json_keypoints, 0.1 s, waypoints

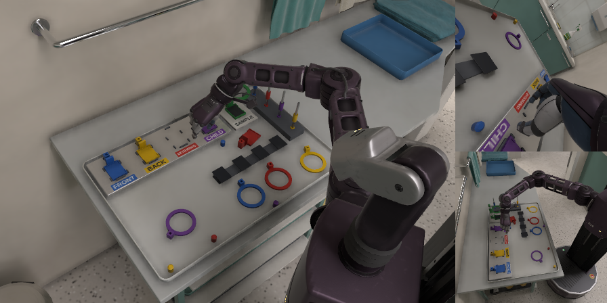R 473 -404 831, 21 -9 -97, 39 92 0, 26, tips 13 12 105, 13 66 106, 5 37 62, -9 34 55, -18 33 50. Base. Camera 160 342 1684, 19 -63 -76, -93 -37 7
{"arm": {"points": [447.6, -392.4, 947.8, 464.0, -425.1, 831.2, 482.0, -382.2, 830.9], "thumb": [12.6, 12.5, 104.6], "index": [12.8, 66.3, 105.7], "middle": [4.8, 36.8, 62.3], "ring": [-8.7, 33.7, 55.3], "little": [-18.2, 32.8, 49.8]}, "base": [0.0, 0.0, 0.000]}

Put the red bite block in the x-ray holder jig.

{"arm": {"points": [417.4, -409.3, 945.4, 434.5, -441.0, 828.6, 450.9, -397.6, 828.4], "thumb": [12.6, 13.2, 104.6], "index": [12.8, 66.4, 105.7], "middle": [4.8, 36.8, 62.4], "ring": [-8.8, 33.7, 54.8], "little": [-17.6, 33.0, 49.5]}, "base": [-0.1, 0.1, 0.000]}
